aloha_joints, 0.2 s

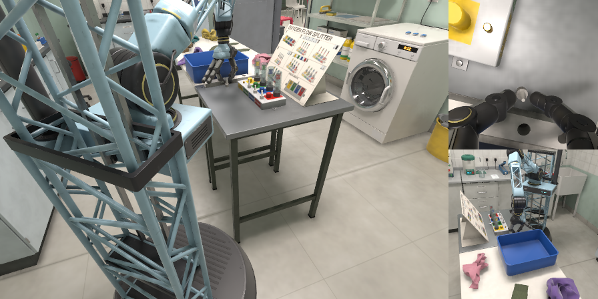R joints 10 56 34 80 -35 65 -113, 793 114 841, -16 -11 -98, -83 56 7, 18, tips 0 -22 175, 30 124 158, 0 19 178, -30 122 160. Torso joints 466. Base. Camera -334 -398 1290, 72 35 -60, 40 -91 -5
[0.174, 0.981, 0.596, 1.403, -0.615, 1.136, -1.974, 0.12, 0.000, -0.022, 0.175, 0.030, 0.124, 0.158, 0.000, 0.019, 0.178, -0.030, 0.122, 0.160, 0.466, 0.000, 0.000, 0.000]

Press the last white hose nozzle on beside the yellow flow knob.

[0.174, 0.986, 0.593, 1.404, -0.619, 1.128, -1.974, 0.08, 0.000, -0.019, 0.175, 0.030, 0.125, 0.157, 0.000, 0.015, 0.178, -0.030, 0.124, 0.157, 0.466, 0.000, 0.000, 0.000]
